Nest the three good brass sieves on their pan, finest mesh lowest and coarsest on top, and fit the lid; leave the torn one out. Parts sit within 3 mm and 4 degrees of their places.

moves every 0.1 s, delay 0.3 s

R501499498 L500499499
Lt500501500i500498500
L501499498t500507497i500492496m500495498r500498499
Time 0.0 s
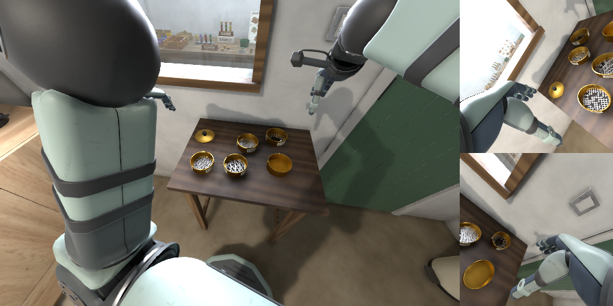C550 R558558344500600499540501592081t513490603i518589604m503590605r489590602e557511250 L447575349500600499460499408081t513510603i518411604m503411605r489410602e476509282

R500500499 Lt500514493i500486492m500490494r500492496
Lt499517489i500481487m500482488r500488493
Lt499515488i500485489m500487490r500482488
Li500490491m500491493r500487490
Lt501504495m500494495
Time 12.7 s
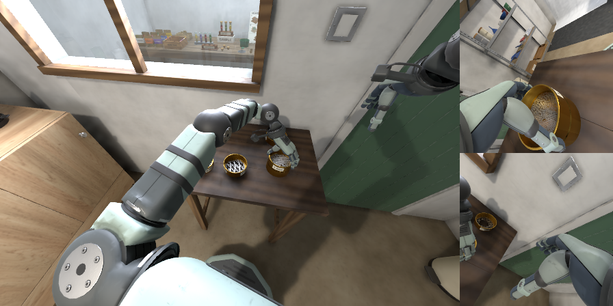C550 R587558328500600499539501592081t513490603i518589604m503590605r489590602e575508234 L552625344502600499422502562081t514516600i518408602m503409605r490411603e490560318

L499501498t500499500i500500501m500500501r500500501
Lt500500499i500499500m500499500r500499500
L499499499t499500500m500499499r500499499
Lt499501500i500501500
Lt499501500i500500499m500499499r500499499
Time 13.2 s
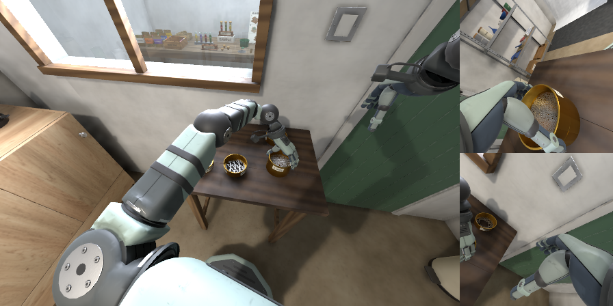C550 R587558328500600499539501592081t513490603i518589604m503590605r489590602e575508234 L552625344502600499422502562081t514518599i518404601m503408605r489409603e490561318

Lt500504497i500496496m500495496r500495497
Lt499507494i499490492m500488491r500488492
Lt499509491i499490493r500490493
Lt499505496i499494497r500492494
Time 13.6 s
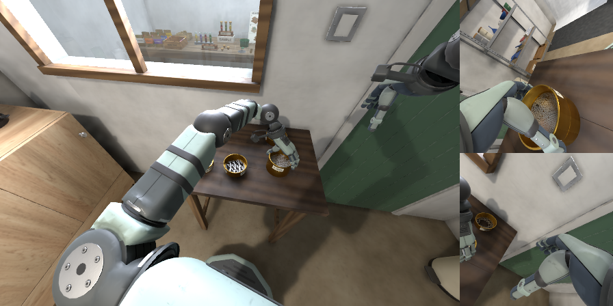C550 R587558328500600499539501592081t513490603i518589604m503590605r489590602e575508234 L552625345502600499422502562081t514520599i518404600m503406603r489408601e490561318

L498498498t500501500r500495497
L493490498t500498502m500499500
L485481498r500498499
L470479498e487465496
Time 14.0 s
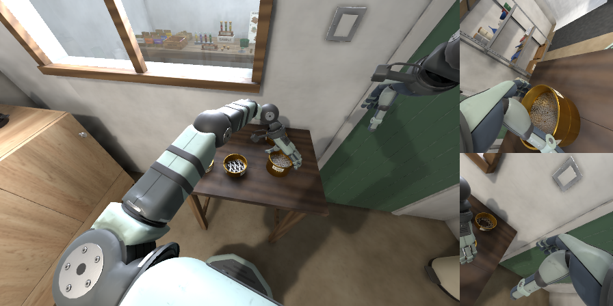C550 R587558328500600499539501592081t513490603i518589604m503590605r489590602e575508234 L552625344502600499422502562081t513528593i517395594m503395595r489397593e490561318

L455483497e482457493
L446490497501500501500e481461492
L444496498e479470494
L445501498e478479497
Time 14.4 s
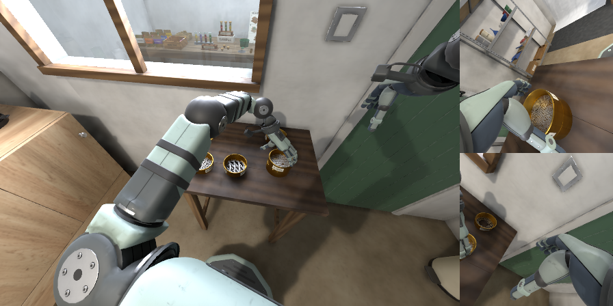C550 R587558328500600499539501592081t513490603i518589604m503590605r489590602e575508234 L541618344502600499422502562081t513526594i517395594m503394595r489395593e486546315

L446505498500500501500e481485499
L451512498
L459516498
L474519498500500501500
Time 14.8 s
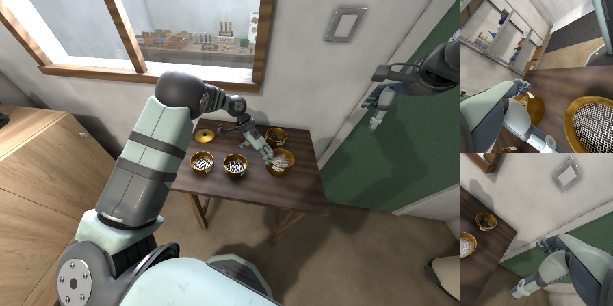C550 R587558328500600499539501592081t513490603i518589604m503590605r489590602e576508234 L518618343501600500422501562081t513526594i517395594m503394595r489395592e478535313

L487517499
L496510500
L499503499
hold
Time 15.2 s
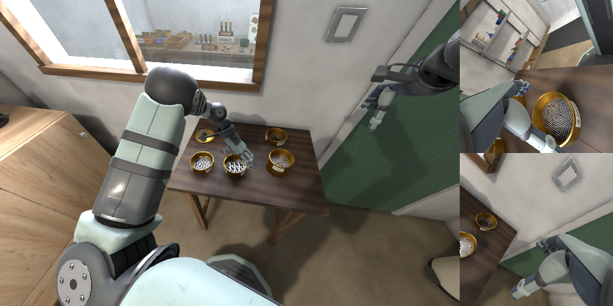C550 R587558328500600499539501592081t513490603i518589604m503590605r489590602e576508234 L506625343501600500421500562081t513526594i517395594m503394595r489395592e476536314

hold
hold
hold
L501500500
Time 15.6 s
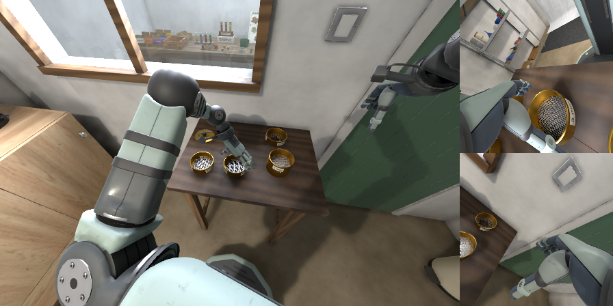C550 R587558328500600499539501592081t513490603i518589604m503590605r489590602e576508234 L505626343500600500421500562081t513526594i517395594m503394595r489395592e476537315

hold
L501499499
hold
L500499499
hold
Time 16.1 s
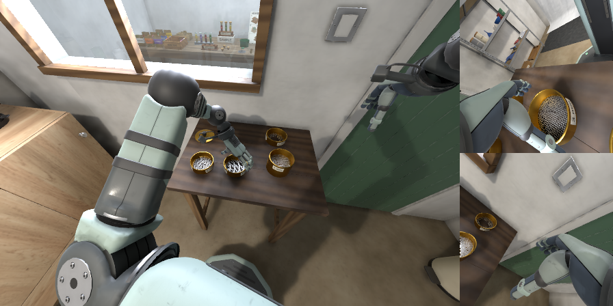C550 R587558328500600499539501592081t513490603i518589604m503590605r489590602e576508234 L506627343500600500421500562081t513526594i517395594m503394595r489395592e476537315

L499504499
L500512498
L500516498
L500513499
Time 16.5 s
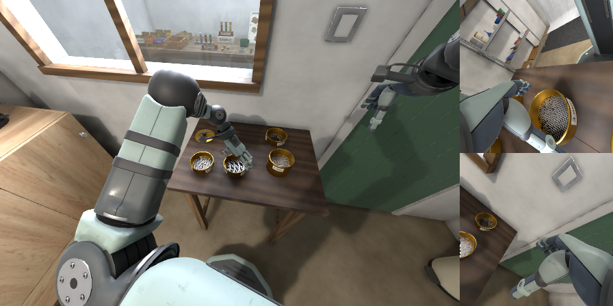C550 R587558328500600499539501592081t513490603i518589604m503590605r489590602e576508234 L506627343500600500421500562081t513526594i517395594m503394595r489395592e476537315

L500507500
L500503499
hold
hold
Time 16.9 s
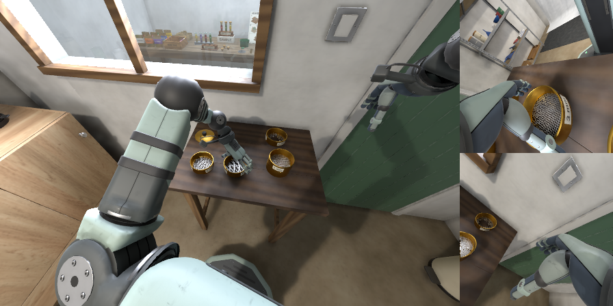C550 R587558328500600499539501592081t513490603i518589604m503590605r489590602e576508234 L506632343500600500421500562081t513526594i517395594m503394595r489395592e477541316

hold
L498503499t500497502i500505503m500504503r500504503
L497506500t500495504i500507505m500506504r500505504
Lt500496503r500505504
Lt500500501i500505503m500506503r500505504
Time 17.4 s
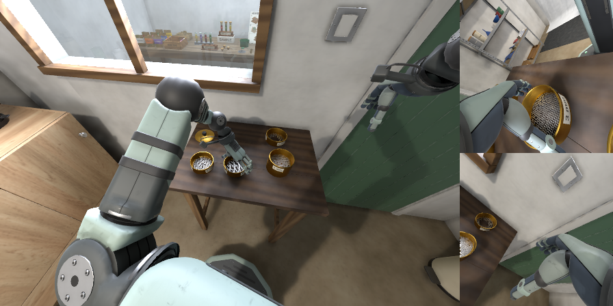C550 R587558328500600499539501592081t513490603i518589604m503590605r489590602e576508234 L506633343500600500422500562081t513526594i517396595m503395596r489395593e477541317

Lt500503498i500501501m500505504r500506503
Lm500505503r500507504
L499499499m500505503r500506503
Lm500506503r500505503
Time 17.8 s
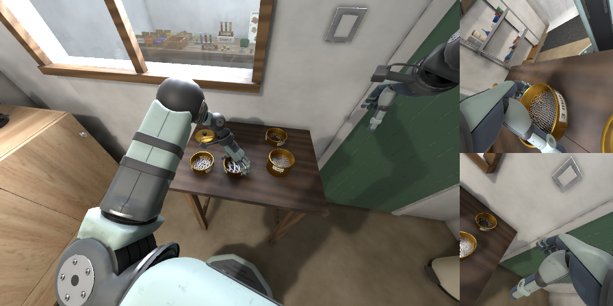C550 R587558328500600499539501592081t513490603i518589604m503590605r489590602e576508234 L505634344500600500421500562081t513524596i517401599m503402601r489402598e477542317

L499498499r500505502
L500498499t500497502i500506503m500501500r500503501
Lt500490505i500510504m500502499
Lt500484508i500514505m500504500
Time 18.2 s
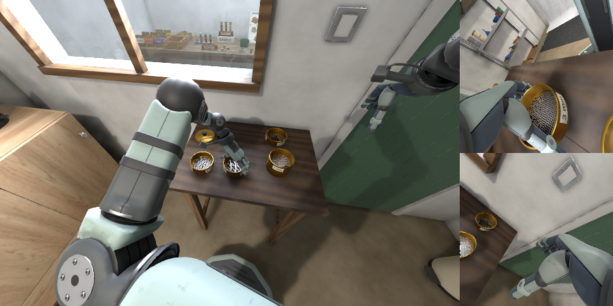C550 R587558328500600499539501592081t513490603i518589604m503590605r489590602e576508234 L505634343500600500421500562081t513526594i517401599m503407604r489409602e477542317

Lt500483507i500512504m500505501
Lt501484506i500513504m500508502r500501500
Lt501484505i499514504m500509502r500503500
Lt500486504i499515505m500510502r500504500
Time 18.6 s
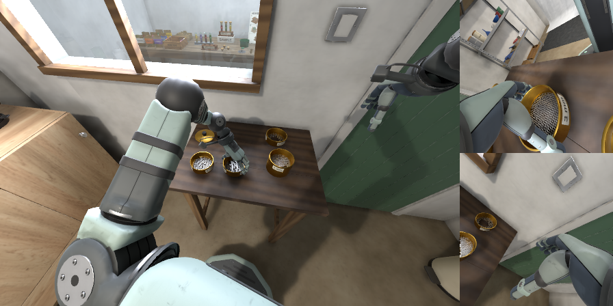C550 R587558328500600499539501592081t513490603i518589604m503590605r489590602e576508234 L505634344500600500421500562081t513519599i518408602m503409604r489411602e477542317

Lt498488503r500504501
Lt496489503i499517505r501505501
L500499499
L501489499
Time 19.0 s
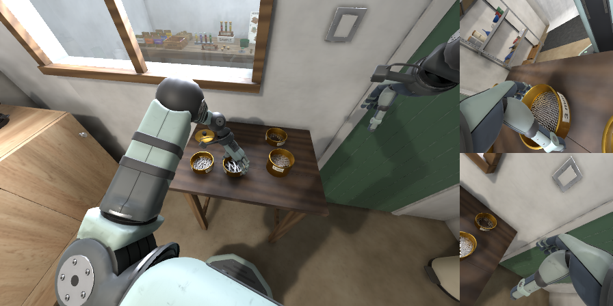C550 R587558328500600499539501592081t513490603i518589604m503590605r489590602e576508234 L505634344500600500421500562081t515516600i518405602m503409604r489412602e477541317

L503477499
L512463498t495489503
L523456498
L536459499
L546469499
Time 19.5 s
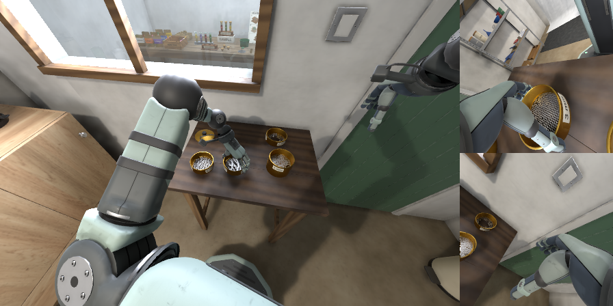C550 R587558328500600499539501592081t513490603i518589604m503590605r489590602e576508234 L506627343500600500421500562081t514517600i518407602m503409605r489412602e476537314

L553480499t496489502m501510501r501505501
L555488499
L554493499
L549496499
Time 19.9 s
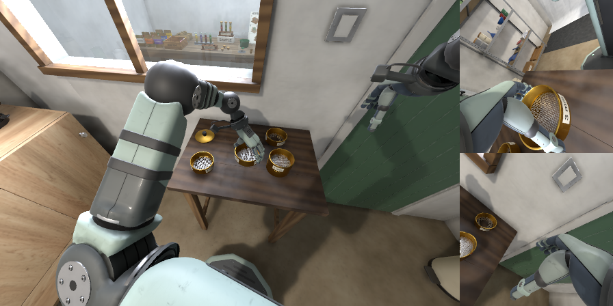C550 R587558328500600499539501592081t513490603i518589604m503590605r489590602e576508234 L523612344500600500422500562081t513518600i518407602m503409605r489412602e479535313

L540500499t496492502r501506501
L531503499
L519505499
L510506499
